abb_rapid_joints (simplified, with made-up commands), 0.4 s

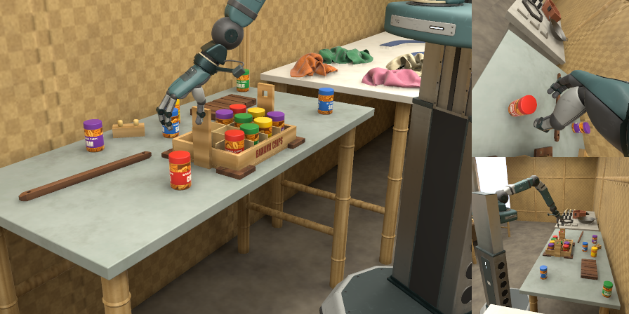R joints 13 63 84 -5 -16, 702 -141 169, -1 -16 -99, 100 -1 -1, 61, tips 15 8 124, 21 85 125, 4 85 125. Torso joints 829. Base. Camera 1158 1019 572, -43 -83 -37, -89 46 -1
MoveAbsJ [12.9,62.8,84.2,-4.6,-15.5], v10, fine, tool0;
g_MoveTo 61.4;
Set_thumb [15.3,8.5,124.2];
Set_index [21.4,84.9,125.4];
Set_middle [4.4,84.9,125.3];
Set_torso [829.4];
Set_base [0.0,0.0,0.0];

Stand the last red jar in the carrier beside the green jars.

MoveAbsJ [12.1,71.4,76.3,-5.9,-16.3], v150, fine, tool0;
g_MoveTo 61.5;
Set_thumb [15.5,8.5,124.3];
Set_index [21.5,85.6,125.4];
Set_middle [4.4,85.1,125.3];
